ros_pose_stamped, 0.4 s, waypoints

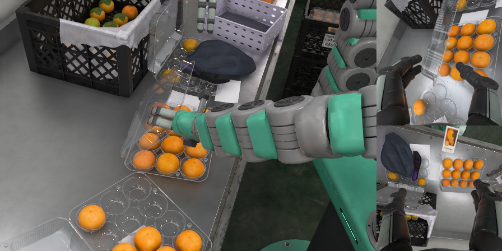R 455 -279 335, 0 0 -100, 23 97 0, 126, tips 0 -75 146, 12 74 147, -12 74 147. L 570 -56 171, 34 -72 -60, -84 5 -54, 66, tips 0 42 145, 12 -41 146, -12 -41 147. Camera 680 653 866, -15 -70 -70, -99 16 5
right_pose: {position: {x: 0.4546, y: -0.2786, z: 0.3346}, orientation: {x: -0.114, y: -0.994, z: 0.000, w: 0.001}}
right_gripper: {position: 0.1261}
right_thumb: {thumb_x: 0.0000, thumb_y: -0.0749, thumb_z: 0.1456}
right_index: {index_x: 0.0115, index_y: 0.0736, index_z: 0.1467}
right_middle: {middle_x: -0.0115, middle_y: 0.0736, middle_z: 0.1467}
left_pose: {position: {x: 0.5701, y: -0.0558, z: 0.1714}, orientation: {x: 0.532, y: -0.720, z: 0.437, w: 0.086}}
left_gripper: {position: 0.0657}
left_thumb: {thumb_x: 0.0000, thumb_y: 0.0417, thumb_z: 0.1452}
left_index: {index_x: 0.0115, index_y: -0.0414, index_z: 0.1465}
left_middle: {middle_x: -0.0115, middle_y: -0.0408, middle_z: 0.1466}

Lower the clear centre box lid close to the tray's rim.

right_pose: {position: {x: 0.4546, y: -0.2786, z: 0.3345}, orientation: {x: -0.114, y: -0.994, z: 0.000, w: 0.000}}
left_pose: {position: {x: 0.5156, y: -0.0261, z: 0.1280}, orientation: {x: 0.493, y: -0.800, z: 0.338, w: 0.044}}
left_gripper: {position: 0.0656}
left_thumb: {thumb_x: 0.0000, thumb_y: 0.0416, thumb_z: 0.1453}
left_index: {index_x: 0.0115, index_y: -0.0412, index_z: 0.1465}
left_middle: {middle_x: -0.0115, middle_y: -0.0415, middle_z: 0.1466}
